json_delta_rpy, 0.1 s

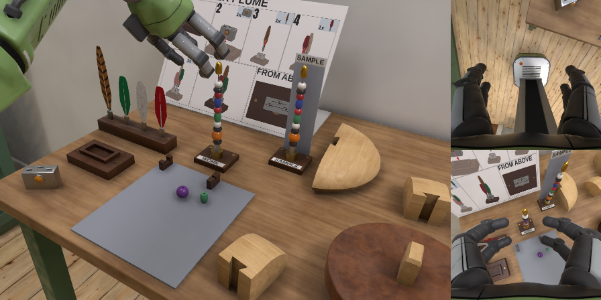R 663 -257 215, 54 -33 -77, -53 -85 -1, 50, tips 18 -33 134, 18 33 135, -18 33 135, -18 -33 135. L 381 76 127, 0 0 -100, 0 -100 0, 126, tips 18 74 147, 18 -74 147, -18 -74 147, -18 74 147. Base. Camera 121 -459 405, 82 23 -53, 29 -96 3

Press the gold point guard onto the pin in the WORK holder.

{"right": {"position": {"x": -7.8, "y": 5.0, "z": 3.9}, "grip": 0.52, "index": {"index_x": 0.0, "index_y": 1.6, "index_z": 0.5}, "middle": {"middle_x": 0.0, "middle_y": 1.7, "middle_z": 0.5}, "ring": {"ring_x": 0.0, "ring_y": -1.6, "ring_z": 0.5}}}
